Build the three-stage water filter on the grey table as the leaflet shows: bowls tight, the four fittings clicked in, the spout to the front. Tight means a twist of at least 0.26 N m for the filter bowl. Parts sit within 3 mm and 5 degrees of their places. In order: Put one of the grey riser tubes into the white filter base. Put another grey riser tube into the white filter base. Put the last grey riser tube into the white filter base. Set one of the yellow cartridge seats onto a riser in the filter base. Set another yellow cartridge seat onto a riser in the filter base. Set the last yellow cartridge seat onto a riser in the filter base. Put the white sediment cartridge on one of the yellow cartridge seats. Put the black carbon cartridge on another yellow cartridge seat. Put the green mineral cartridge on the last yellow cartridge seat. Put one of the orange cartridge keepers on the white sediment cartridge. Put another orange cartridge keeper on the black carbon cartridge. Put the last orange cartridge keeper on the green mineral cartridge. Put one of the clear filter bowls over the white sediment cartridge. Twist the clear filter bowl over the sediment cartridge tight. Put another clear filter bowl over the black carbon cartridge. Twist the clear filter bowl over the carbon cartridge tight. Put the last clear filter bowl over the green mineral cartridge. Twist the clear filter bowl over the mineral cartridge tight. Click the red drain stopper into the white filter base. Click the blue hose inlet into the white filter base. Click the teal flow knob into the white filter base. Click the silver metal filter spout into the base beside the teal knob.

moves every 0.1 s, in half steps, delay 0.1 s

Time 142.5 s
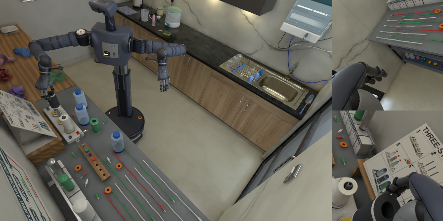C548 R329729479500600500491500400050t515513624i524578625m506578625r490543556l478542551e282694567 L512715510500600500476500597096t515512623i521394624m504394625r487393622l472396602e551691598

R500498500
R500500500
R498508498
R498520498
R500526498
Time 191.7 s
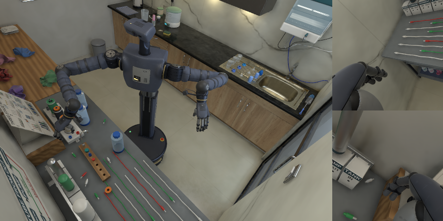C548 R375752413500600500429500430056t515511625i524582626m506582626r490541566l479539559e352699497 L573715432500600500484500599096t515512623i521394624m504394625r487393622l472396602e619691519

B500500569
R502500500 B500500572
L500500502 B500500572
B500500568
B500500562
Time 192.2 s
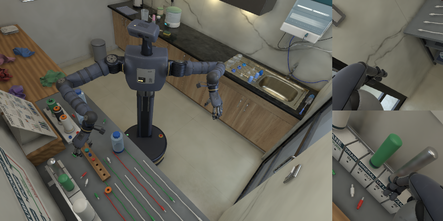C548 R413752388500600500450500414056t515511625i524582626m506582626r490541566l479539559e369699463 L599715459500600500458500591096t515512623i521394624m504394625r487393622l472396602e620691556

B500500553
B500500543
R496500500 L498498498 B500500529
R496500500500500498500 B500500515
R494500500 L498500496
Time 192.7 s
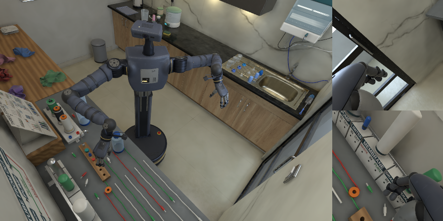C548 R439752379500600500464500407056t515511625i524582626m506582626r490541566l479539559e380699448 L611715479500600500444500583096t515512623i521394624m504394625r487393622l472396602e616691575

hold
hold
hold
L500500502
hold
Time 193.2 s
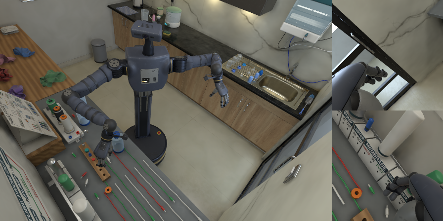C548 R438752379500600500465500406056t515511625i524582626m506582626r490541566l479539559e380699448 L611715479500600500444500583096t515512623i521394624m504394625r487393622l472396602e617691575

hold
R500504498
R500520486
R500540472
R502562458
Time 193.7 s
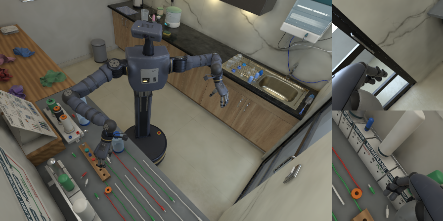C548 R438756376500600500465500407056t515511625i524582626m506582626r490541566l479539559e382701447 L611715479500600500444500583096t515512623i521394624m504394625r487393622l472396602e617691575

R502582444
R502590438
R502590438e550534476
R500590440e556534476
R500588446e560536478
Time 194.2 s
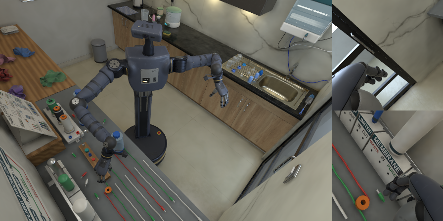C548 R439780359500600501465501406056t515511625i524582626m506582626r490541566l479539559e395710441 L611715479500600500444500583096t515512623i521394624m504394625r487393622l472396602e617691575

R502578462e550536488
R502558478
R500532492
hold
hold
